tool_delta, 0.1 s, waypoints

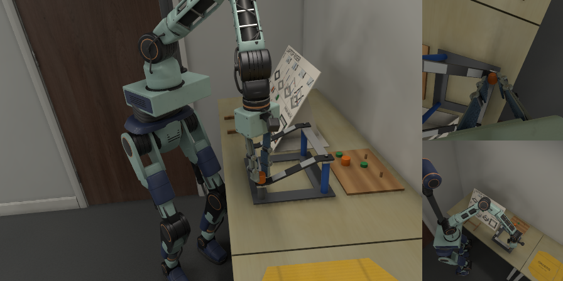R 77 471 708, 1 100 -1, -83 0 -55, 24. Base. Camera 566, -5 46 89, 99 11 0

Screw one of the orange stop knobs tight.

R500500500501500502476 B500500500
